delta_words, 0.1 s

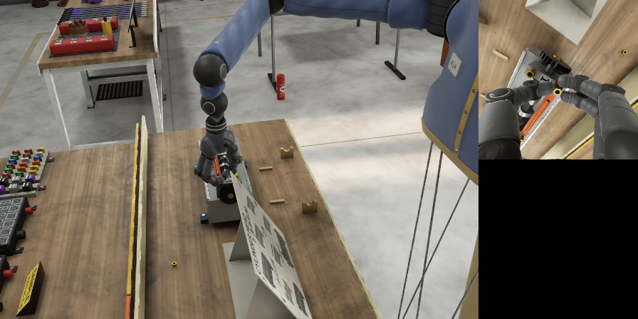R -106 905 1352, 0 100 1, -80 0 -60, 8, tips 0 -18 159, 15 8 158, -15 15 160. Base. Camera 1081, -3 52 85, 100 5 0

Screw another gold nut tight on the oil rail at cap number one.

R right 3 up 1 away 2 ccw 24 open 4t500500500i500507502m500501500 B500500500
